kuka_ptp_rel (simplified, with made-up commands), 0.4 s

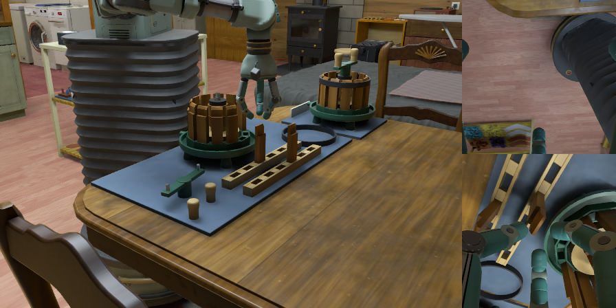R joints 100 59 -111 89 -113 93 28, 511 -410 869, 1 -1 -100, -89 45 -2, 28, tips 0 -22 147, 19 11 147, -19 11 147. L joints 119 44 -99 116 -103 111 -55, 413 197 1044, 0 0 -100, 0 -100 0, 142, tips 0 82 147, 71 -41 147, -71 -41 147. Torso joints 309. Base. Camera 664 -1477 1186, -19 91 -37, 98 20 -1

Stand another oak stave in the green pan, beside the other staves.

R: PTP_REL {A1 -3.08, A2 -0.29, A3 0.15, A4 -0.56, A5 -0.06, A6 -3.22, A7 1.13}
R: GRIP(27.7)
